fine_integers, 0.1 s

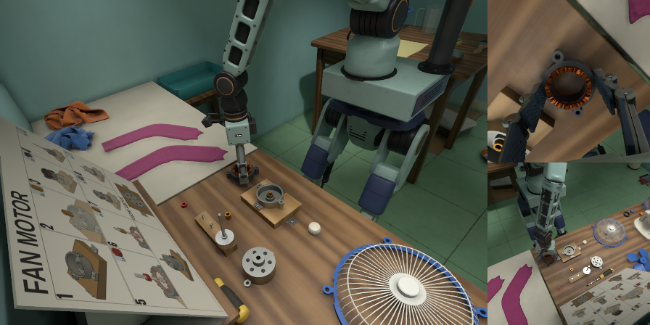R 411 -142 793, 1 0 -100, -58 -82 -1, 71. Base. Camera 789 385 1338, -46 -63 -63, -76 65 -10
41148,-14237,79337,-29883,9517,-58,7133,0,0,0

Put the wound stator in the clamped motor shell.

41134,-14237,79369,-29879,9526,-72,6080,2,2,0
